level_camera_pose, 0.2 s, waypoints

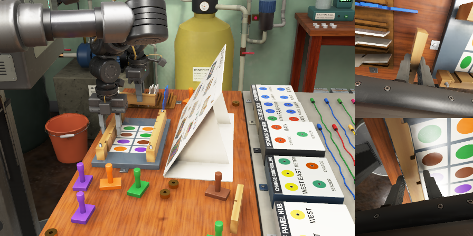R -220 578 1053, 0 100 0, 100 0 -9, 37. L -143 552 1254, 0 100 0, -19 0 -98, 15. Base. Camera 624, -1 45 89, 100 2 0
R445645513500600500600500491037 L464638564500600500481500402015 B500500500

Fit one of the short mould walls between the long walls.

R445638513 L464630563500600500481500402000
